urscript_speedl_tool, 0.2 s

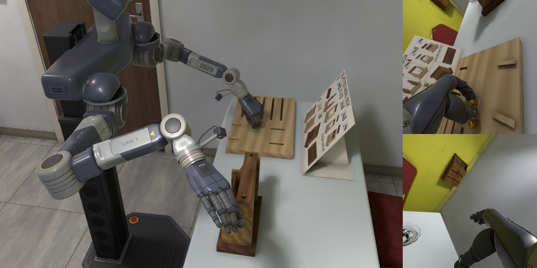R 31 708 663, 21 91 -36, 47 -42 -78, 96, tips 15 -12 123, 21 106 124, 4 106 125, -13 107 122, -28 104 102. L 198 1036 1526, 21 97 14, -55 0 83, 19, tips 15 -28 125, 24 -61 126, 7 -63 125, -10 -40 66, -22 -39 60. Base. Camera 1084, -2 58 81, 100 3 0

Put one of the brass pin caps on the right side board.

speedl(in_tool([0.000, 0.000, 0.000, 0.00, 0.00, 0.00]), a=5) # right
rq_move(0) # right
set_thumb([0.000, 0.000, 0.000]) # right
set_index([0.000, 0.000, 0.000]) # right
set_middle([0.000, 0.000, 0.000]) # right
set_ring([0.000, 0.000, 0.000]) # right
set_little([0.000, 0.000, 0.000]) # right
speedl(in_tool([0.001, -0.001, 0.002, 0.00, 0.00, 0.00]), a=5) # left
rq_move(229) # left
set_thumb([0.000, -0.013, 0.000]) # left
set_index([0.000, 0.019, 0.001]) # left
set_middle([0.000, 0.016, 0.000]) # left
set_ring([0.000, 0.000, 0.000]) # left
set_little([0.000, 0.000, 0.000]) # left
set_base([0.000, 0.000, 0.00])
